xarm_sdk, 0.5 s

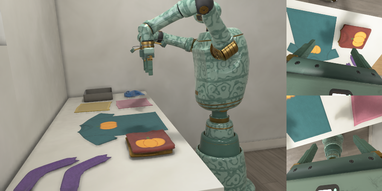R 461 -122 1094, 0 -1 -100, 0 -100 1, 110. L 476 271 1129, 0 0 -100, 0 100 0, 110. Base. Camera 596 1524 1282, -6 -97 -22, -100 8 -6
right.set_servo_cartesian([460.7, -121.6, 1094.2, 179.5, 0.0, -0.1])
right.set_gripper_position(850)
left.set_servo_cartesian([476.3, 270.7, 1128.6, -179.9, 0.1, -179.9])
left.set_gripper_position(850)
base.move(0.0, 0.0, 0.0)

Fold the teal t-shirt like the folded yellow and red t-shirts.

right.set_servo_cartesian([459.8, -123.4, 1094.6, 179.7, -0.1, -0.1])
left.set_servo_cartesian([475.4, 268.6, 1129.7, -180.0, 0.2, -179.9])
base.move(20.3, 49.1, 3.7)
